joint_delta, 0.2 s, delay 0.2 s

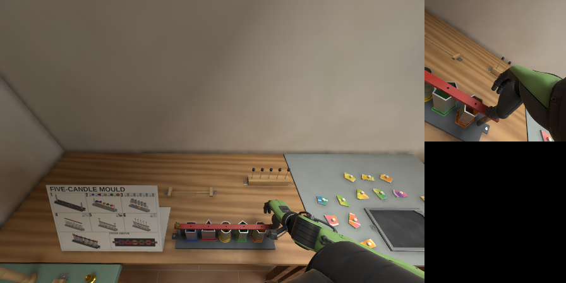R joints -42 51 123 -46 69, 308 -348 919, 8 5 -100, 93 -36 6, 43, tips 16 16 125, 24 74 125, 6 74 126, -10 40 66. Torso joints 853. Base. Camera 124 -31 1613, 67 -27 -69, -37 -93 0

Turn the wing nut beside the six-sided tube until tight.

R515501491500504491t503516498i500500500m500500500r500500500
